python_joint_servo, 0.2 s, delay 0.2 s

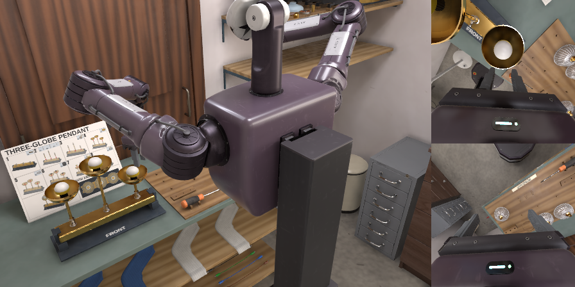R joints -23 129 23 109 -76 32 156, 423 -367 365, -7 -3 -100, 48 88 -6, 110. L joints 111 24 -123 84 -68 21 4, 549 151 253, 0 0 -100, 57 -82 0, 36. Torso joints 855. Base. Camera -522 552 933, 72 -49 -49, -59 -81 -4
right.servo_j([-0.408, 2.251, 0.396, 1.906, -1.324, 0.556, 2.730])
right.gripper.move(0.110)
left.servo_j([1.940, 0.420, -2.149, 1.475, -1.182, 0.371, 0.070])
left.gripper.move(0.036)
torso.move(0.855)
base.move(0.000, 0.000, 0.000)

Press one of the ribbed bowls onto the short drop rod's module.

right.servo_j([-0.409, 2.248, 0.391, 1.899, -1.323, 0.555, 2.721])
left.servo_j([1.938, 0.412, -2.148, 1.469, -1.184, 0.373, 0.073])
base.move(0.016, -0.052, -0.064)
